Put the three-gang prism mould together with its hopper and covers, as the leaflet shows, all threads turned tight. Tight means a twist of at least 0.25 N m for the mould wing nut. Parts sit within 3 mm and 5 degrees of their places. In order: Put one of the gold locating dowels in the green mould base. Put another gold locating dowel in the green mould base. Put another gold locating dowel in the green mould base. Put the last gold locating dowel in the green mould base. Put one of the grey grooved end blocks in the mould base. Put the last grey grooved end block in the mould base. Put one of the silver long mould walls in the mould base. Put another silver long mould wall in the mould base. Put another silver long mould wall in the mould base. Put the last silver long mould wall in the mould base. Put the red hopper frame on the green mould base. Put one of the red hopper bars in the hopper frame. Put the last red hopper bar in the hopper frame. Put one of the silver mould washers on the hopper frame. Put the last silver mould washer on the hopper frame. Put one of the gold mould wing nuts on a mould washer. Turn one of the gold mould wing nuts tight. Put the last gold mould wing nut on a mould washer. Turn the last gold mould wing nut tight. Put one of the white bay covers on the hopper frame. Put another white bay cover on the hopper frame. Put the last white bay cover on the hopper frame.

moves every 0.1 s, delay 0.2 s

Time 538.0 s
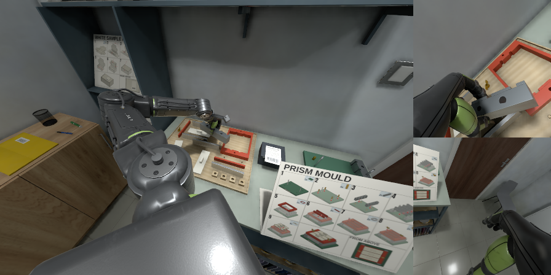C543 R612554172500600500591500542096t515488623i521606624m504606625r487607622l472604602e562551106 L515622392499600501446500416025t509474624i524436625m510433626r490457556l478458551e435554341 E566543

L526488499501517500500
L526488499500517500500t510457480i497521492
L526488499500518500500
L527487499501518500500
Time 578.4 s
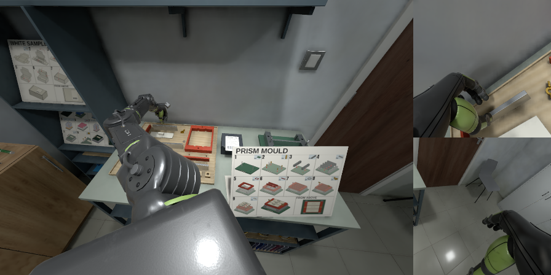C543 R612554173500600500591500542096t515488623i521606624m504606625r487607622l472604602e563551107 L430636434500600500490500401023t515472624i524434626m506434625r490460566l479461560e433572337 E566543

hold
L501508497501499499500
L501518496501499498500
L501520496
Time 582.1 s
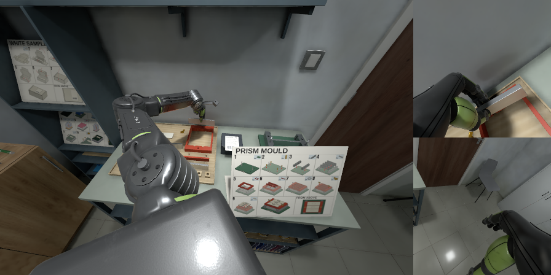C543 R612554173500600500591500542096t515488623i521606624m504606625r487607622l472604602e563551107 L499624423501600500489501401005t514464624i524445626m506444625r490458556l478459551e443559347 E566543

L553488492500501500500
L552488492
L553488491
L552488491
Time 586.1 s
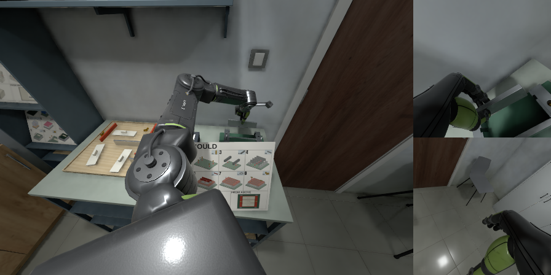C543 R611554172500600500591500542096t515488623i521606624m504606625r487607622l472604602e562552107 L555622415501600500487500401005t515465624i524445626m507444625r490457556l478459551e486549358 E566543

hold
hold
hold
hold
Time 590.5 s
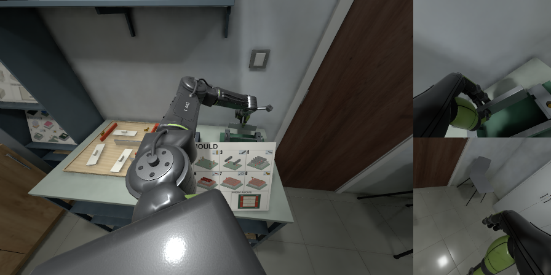C543 R611554173500600500591500542096t515488623i521606624m504606625r487607622l472604602e562551107 L555627414503600502493502400005t515465624i525446626m506444625r490457556l478459551e486552358 E566543

hold
hold
hold
L501500499497500501500
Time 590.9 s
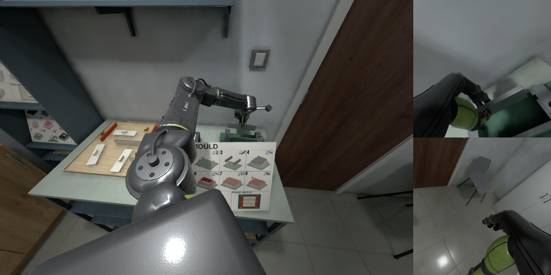C543 R611554173500600500591500542096t515488623i521606624m504606625r487607622l472604602e562551107 L555627414503600502493502400005t515465624i525446626m506444625r490457556l478459551e486551358 E566543

L503503500493500502500
L505505500490500503500
L506506499489500503500
L505505499490500502500
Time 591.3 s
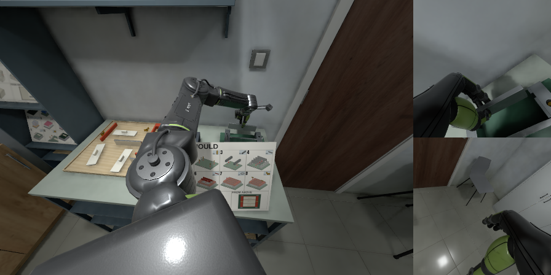C543 R611554173500600500591500542096t515488623i521606624m504606625r487607622l472604602e562551107 L557629414499599490493490401005t515465624i525446626m506444625r490457556l478459551e491552357 E566543

L503503499493500501500
L501502499497500501500t502480493
L500501499
L499501500500498500500
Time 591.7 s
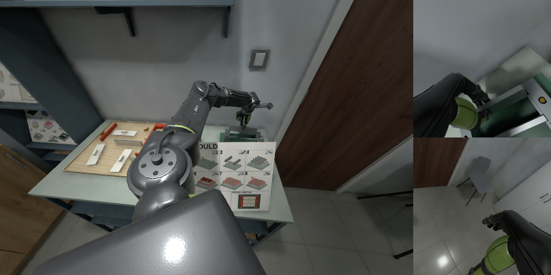C543 R611554173500600500591500542096t515488623i521606624m504606625r487607622l472604602e562551107 L558632414497598481494481402005t515465624i525446626m506444625r490457556l478459551e497555357 E566543

L500500501500497499500
L501501500500498498500
L501502499500499496500
L500502500500501497500
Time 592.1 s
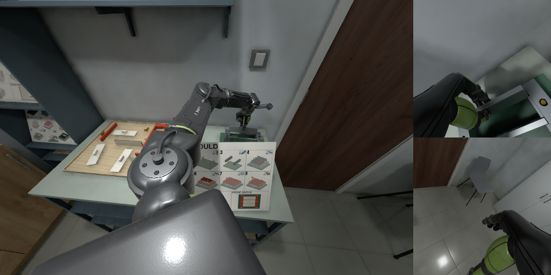C543 R611554173500600500591500542096t515488623i521606624m504606625r487607622l472604602e562551107 L559633414499598481496481402005t515465624i525446626m506444625r490457556l478459551e498556356 E566543

L499501501500503498500
L499502500503503499500
L499501498508501498500
L498502495512500497500
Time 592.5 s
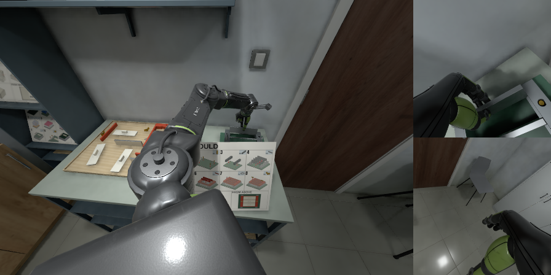C543 R611554173500600500591500542096t515488623i521606624m504606625r487607622l472604602e562551107 L559634415502599484493484402005t515465624i525446626m506445625r490457556l478459551e497557357 E566543

L497504494514500496500
L497503495509500497500
hold
L499499500
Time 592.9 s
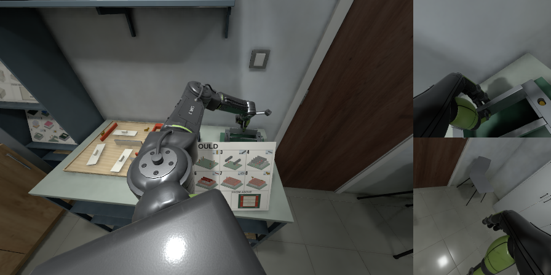C543 R611554173500600500591500542096t515488623i521606624m504606625r487607622l472604602e562551107 L558636413507600499493499400005t515465624i525446626m506444625r490457556l478459551e490555358 E566543

L499497500
L499498500501499500500
L499502499502499500500e504499500
L499507499504500500500e503500499
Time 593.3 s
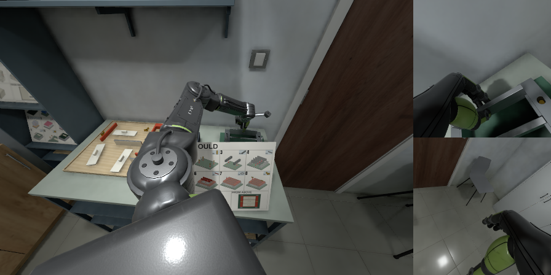C543 R611554173500600500591500542096t515488623i521606624m504606625r487607622l472604602e562551107 L558637413507600500493500400005t515465624i525446626m506445625r490457556l478459551e490556358 E566543

L499510499e503503499
L498511499e504504499
L499509500
L499505500
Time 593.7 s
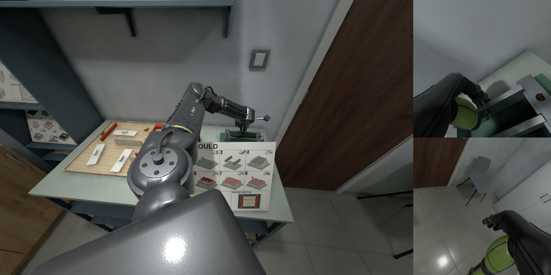C543 R611555173500600500591500542096t515488623i521606624m504606625r487607622l472604602e562551107 L558642413507600503493503400005t515465624i525446626m506445625r490457556l478459551e492557357 E566543

L499501500
hold
hold
hold
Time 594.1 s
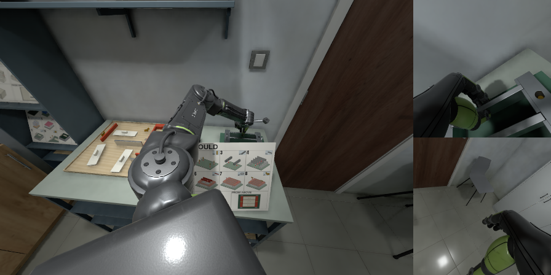C543 R611555173500600500591500542096t515488623i521606624m504606625r487607622l472604602e562552107 L558644413507600503493503400005t515465625i525446626m506445625r490457556l478459551e493558358 E566543

L499498500m500506497
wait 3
L499500500t501487496i498506498m500504499
Lt500498500i500501500m500501500
Lt500502500i500498500m500498500
Lt500504500i500496500m500496500
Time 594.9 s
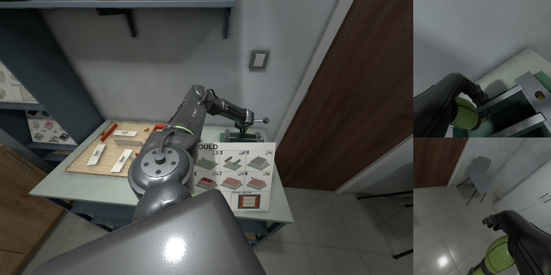C543 R611555173500600500591500542096t515488623i521606624m504606625r487607622l472604602e562552107 L558644413507600503493503400006t515466625i525445626m506444625r490457556l478459551e493558358 E566543

Lt500507499i501489499m500492499r500501501l500501501
Lt500507499i499489499m500492500r500501502l500501504
Lt500502500i499493500r500502506l500501503
Li499498500r500501504l501501506
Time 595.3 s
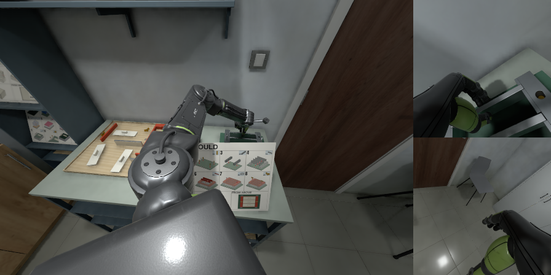C543 R611555173500600500591500542096t515488623i521606624m504606625r487607622l472604602e562552107 L558644413506600503493503400021t515473624i525436625m506437625r490458557l478460553e493558357 E566543

L500496499r500503504
L499493499t500499500r500502503l501501504
L499488499r500501503
L499481499l500500501
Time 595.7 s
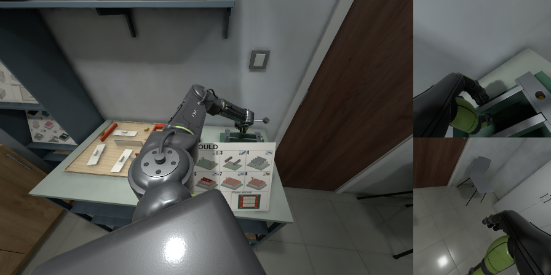C543 R611555173500600500591500542096t515488623i521606624m504606625r487607622l472604602e562552107 L558642413506600503493503400023t515472625i524434625m506435625r490461563l479461559e493558357 E566543

L494475501
L482471505r500499501
L469474509r500499501
L457486513r500499501
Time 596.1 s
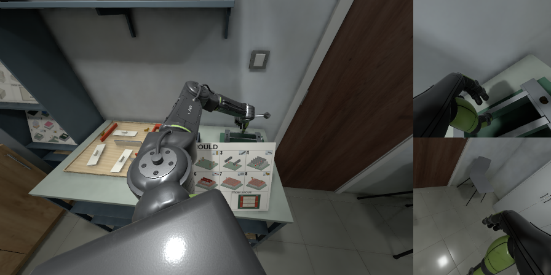C543 R611555173500600500591500542096t515488623i521606624m504606625r487607622l472604602e562552107 L554633414507600503493503400023t515472625i524434625m506435625r490461565l479461560e485554358 E566543

L449496515499500501500
L447499515r500500501
L448499515499501501500
L447498514500501501500
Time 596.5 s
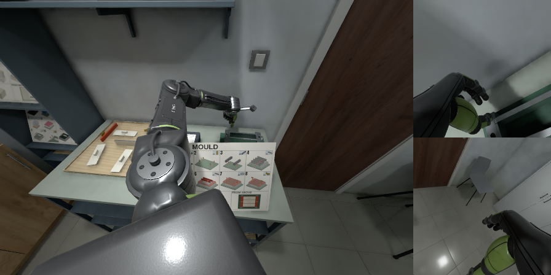C543 R611555173500600500591500542096t515488623i521606624m504606625r487607622l472604602e562552107 L531630421506600502493502400023t515472625i524434625m506435625r490460566l479461560e469554357 E566543

L446498512500500501500
L446499509
L446499506500500501500
L446498503e466506482
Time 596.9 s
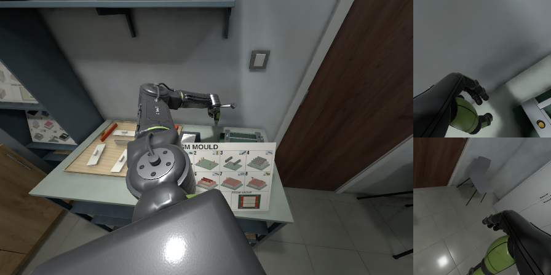C543 R611555173500600500591500542096t515488623i521606624m504606625r487607622l472604602e562552107 L508630426504600502492502400023t515472625i524434625m506435625r490460566l479461560e453555352 E566543

L446499500499500501500e467509482
L446499497499500501500e468508480
L445498494e467505476
L446498491500500501500e469504475
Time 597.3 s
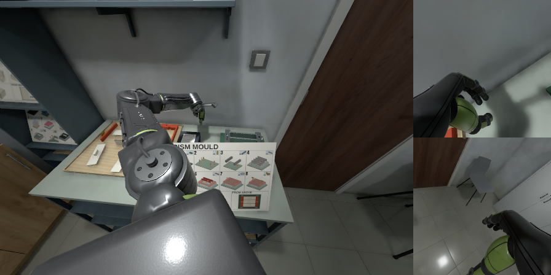C543 R611555173500600500591500542096t515488623i521606624m504606625r487607622l472604602e563552107 L484629426503600501492501400023t515472625i524434625m506435625r490460566l479461560e438558344 E566543

L447499489e472503475
L448499487500500502500e474502475
L448499486e476501474
L448499486499501501500e479501475
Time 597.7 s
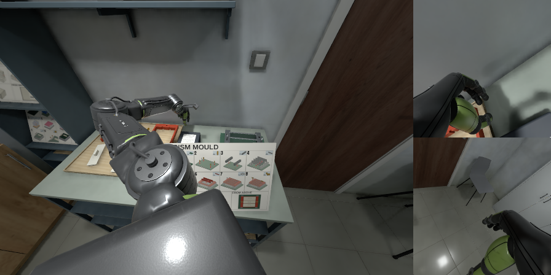C543 R612555173500600500591500542096t515488623i521606624m504606625r487607622l472604602e563551107 L460629421501600501492501400023t515472625i524434625m506435625r490460566l479461560e425559332 E566543

L449500487e482500476
L452506487499500501500e486503480
L462511489
L479517494500500501500
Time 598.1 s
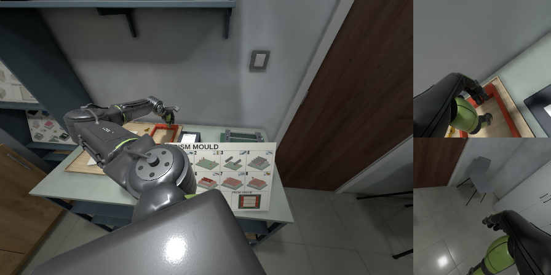C543 R612555173500600500591500542096t515488623i521606624m504606625r487607622l472604602e563552107 L441631416500600500491500400023t515472625i524434625m506435625r490460566l479461560e417560322 E566543

L493516498
L501508500
hold
hold
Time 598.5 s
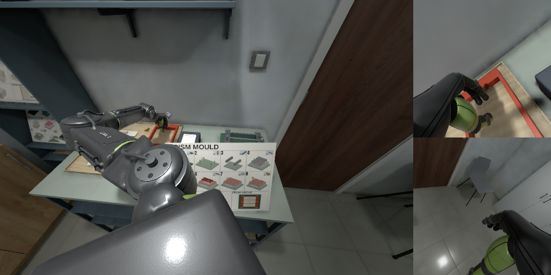C543 R612555173500600500591500542096t515488623i521606624m504606625r487607622l472604602e563552107 L435637414500600500491500400023t515472625i524434625m506435625r490460566l479461560e417563321 E566543

hold
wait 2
L502500501
hold
hold
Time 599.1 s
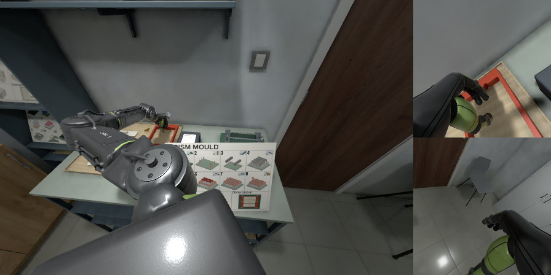C543 R612555173500600500591500542096t515488623i521606624m504606625r487607622l472604602e563552107 L435637414500600500491500400023t515472625i524434625m506435625r490460566l479461560e417563321 E566543

hold
B498500500
B491501500
B480502500
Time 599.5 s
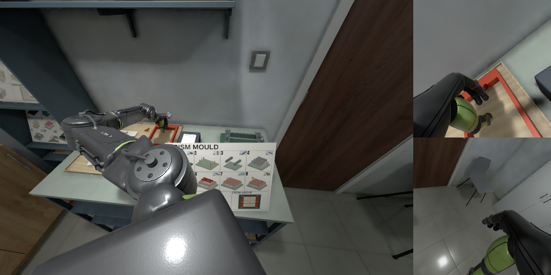C543 R611555173500600500591500542096t515488623i521606624m504606625r487607622l472604602e562552107 L435637414500600500491500400023t515472625i524434625m506435625r490460566l479461560e417563321 E566543

B469503500
B460504501
B452505501
B447505500
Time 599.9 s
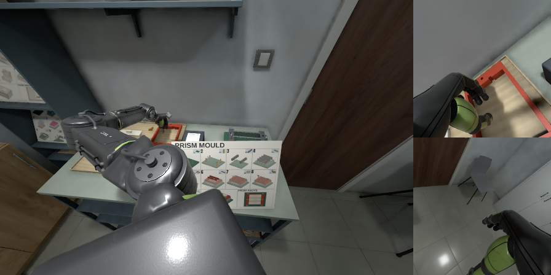C543 R611555173500600500591500542096t515488623i521606624m504606625r487607622l472604602e564552108 L434637414499600500492500400023t515472625i524434625m506435625r490460566l479461560e419563321 E566543

B445506500
B447506501
B450505501
B455504500
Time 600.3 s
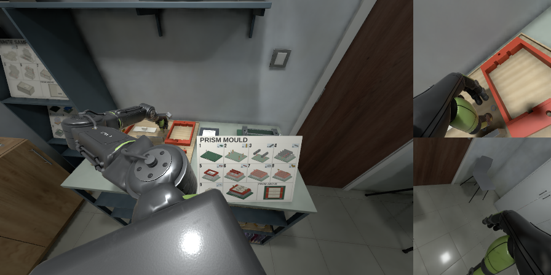C543 R612555173500600500591500542096t515488623i521606624m504606625r487607622l472604602e563552107 L435637415500600500491500400023t515472625i524434625m506435625r490460566l479461560e418563321 E566543

B464504500
B474503501
B485501501
hold
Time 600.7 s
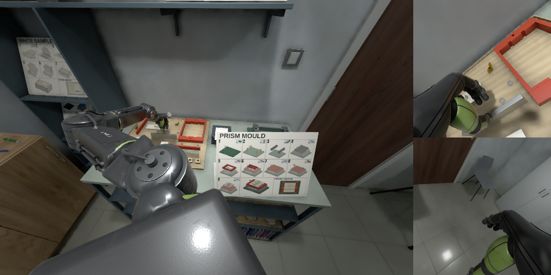C543 R612555173500600500591500541096t515488623i521606624m504606625r487607622l472604602e565552108 L436637415500600500491500400023t515472625i524434625m506435625r490460566l479461560e419563322 E566543

hold
hold
hold
hold
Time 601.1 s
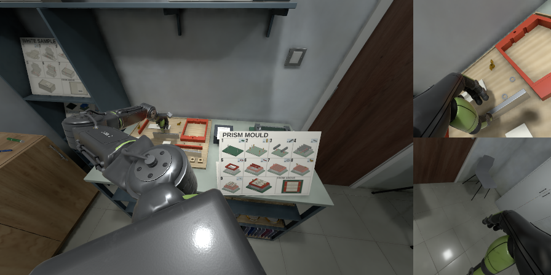C543 R612556173499600500591501542096t515488623i521606624m504606625r487607622l472604602e562551107 L435637415499600500491500400023t515472625i524434625m506435625r490460566l479461560e417563321 E566543

hold
hold
hold
hold
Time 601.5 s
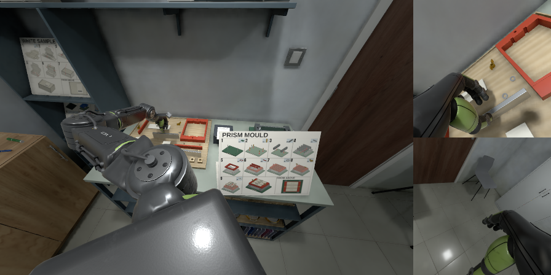C543 R612555173500600500591500542096t515488623i521606624m504606625r487607622l472604602e563552107 L435637414500600500491500400023t515472625i524434625m506435625r490460566l479461560e417563321 E566543

L502508498500499499500
L502518496500499498500
L502520497
L501517499501500499500
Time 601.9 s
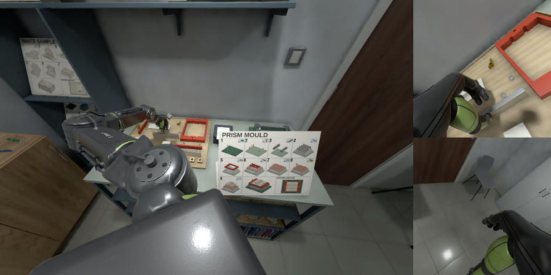C543 R612555173500600500591500542096t515488623i521606624m504606625r487607622l472604602e563552107 L435642414501600500492500400023t515472625i524434625m506435625r490460566l479461560e417565321 E566543

L501509500
L501502500
hold
hold
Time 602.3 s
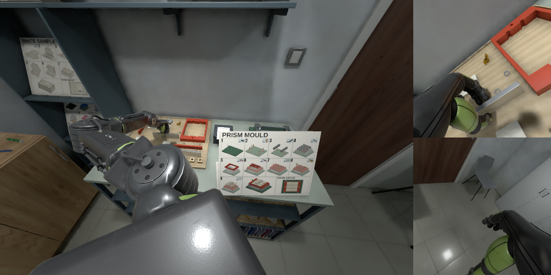C543 R612555173500600500591500542096t515488623i521606624m504606625r487607622l472604602e563552107 L435647413502600501492501400023t515472625i524434625m506435625r490460566l479461560e418567322 E566543

Lt500494500i500505500m500504500
hold
Lt500495500i500505500m500504500
Lt500495500i500505500m500504500
Lt500495500i500505500m500504500
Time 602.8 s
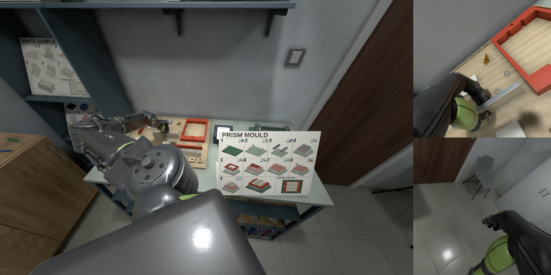C543 R612555173500600500591500542096t515488623i521606624m504606625r487607622l472604602e563552107 L435647413502600501492501400013t515467625i524439625m506439625r490460566l479461560e418567322 E566543

Lt500495500i500505500m500504500
Lt500500499i499500499m500505500
Lt500494498i499503499m500502499
Lt501486495i498507497m500504497r500500497l500500498
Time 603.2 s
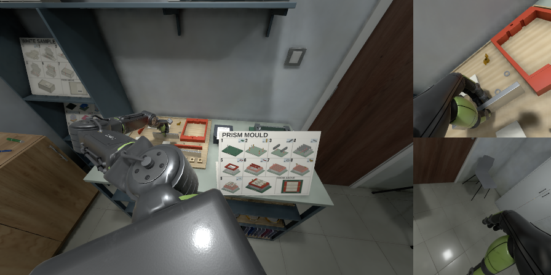C543 R612555173500600500591500542096t515488623i521606624m504606625r487607622l472604602e563552107 L435646414502600501492501400007t515465625i524442626m506442626r490460566l479461560e418567322 E566543

Lt502479492i498510497m500507496l501500497
L501496500t502479492i498510496m499508496r500500497
L501490500r500500497l501499497
L501483500t502481493i498511496m499509496r500500497
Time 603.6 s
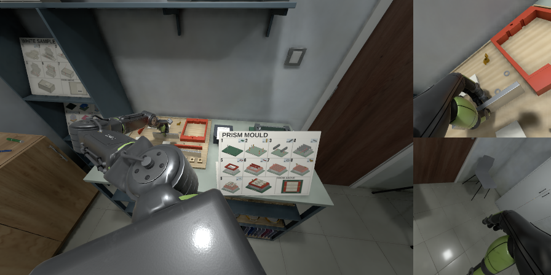C543 R612555173500600500591500542096t515488623i521606624m504606625r487607622l472604602e563552107 L435646413502600501492501400005t515462624i524443625m506442625r490460563l479461557e418567321 E566543

L502478499r500500497l500500498
L505469498500502500500r500500497l500500498
L509462498500506500500
L514465496500511501500i498510496r500499498l500499498
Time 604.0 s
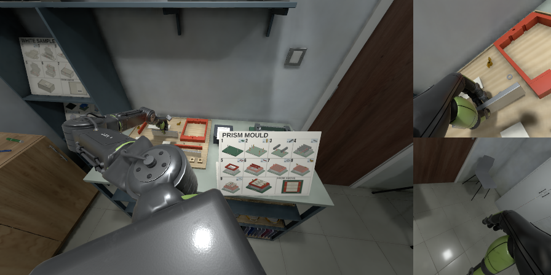C543 R612555173500600500591500542096t515488623i521606624m504606625r487607622l472604602e563552107 L436638413502600501491501400005t515463624i524443625m506442625r491460560l479460554e416563319 E566543

L518475494500515501500
L520483494499517500500
L521486495499518500500r499499499l500499499
L522486495500518500500
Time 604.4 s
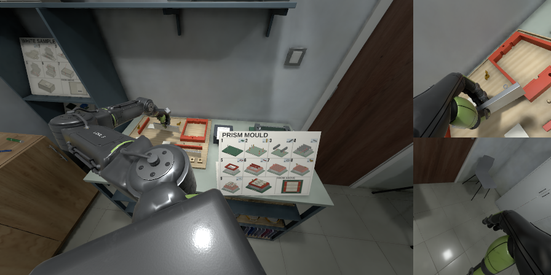C543 R612555173500600500591500542096t515488623i521606624m504606625r487607622l472604602e563552107 L443626411501600500468500405005t515463624i524443625m506442625r491459558l479459552e415560318 E566543

L522486493500518500500
L522485493500518500500r500499499
L522485493500518500500
L522486494500518499500e505509507
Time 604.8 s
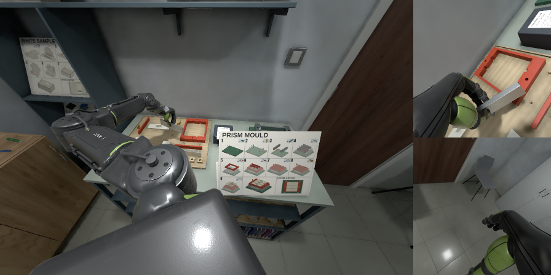C543 R612555173500600500591500542096t515488623i521606624m504606625r487607622l472604602e563552107 L453621408501600500443501418005t515463624i524443625m506442625r490458557l478458551e416561319 E566543

L521486494499518500500
L521486494499518500500
L522486493500518500500
L522485493500518500500
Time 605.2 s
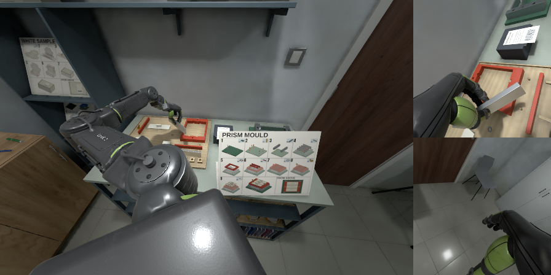C543 R612555173500600500591500542096t515488623i521606624m504606625r487607622l472604602e563552107 L462616406501600499422500437005t515463624i524443625m506442625r490458556l478458551e418563322 E566543

L522485493500518500500
L521486494500518500500
L521486494500518500500
L521486493499518500500
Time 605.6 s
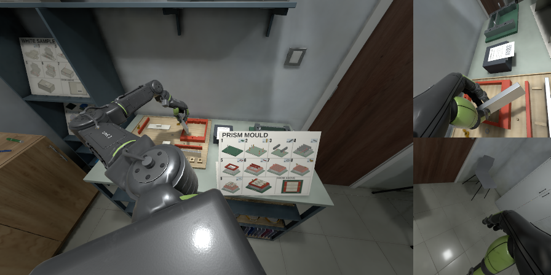C543 R612555173500600500591500542096t515488623i521606624m504606625r487607622l472604602e563552107 L470611404501600500409501458005t515463624i524443625m506442625r490458556l478458551e421563326 E566543

L521486493499518500500
L521488493500518500500
L520494494500517500500
L516502495500513500500
